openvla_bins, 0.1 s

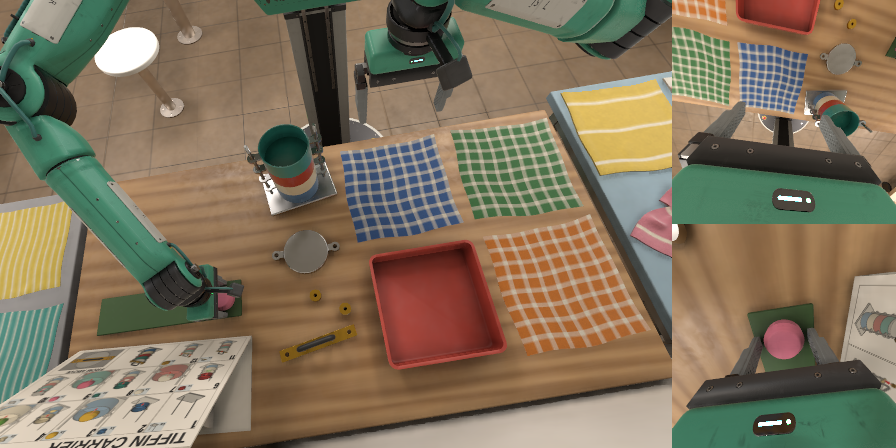R -279 181 745, 6 35 93, 15 92 -36, 68. L 101 -180 475, 7 35 93, -99 16 1, 110. Base. Camera 763, -6 -36 -93

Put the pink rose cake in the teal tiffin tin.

128 128 128 128 128 128 150 128 128 128 128 128 128 255 128 128 128
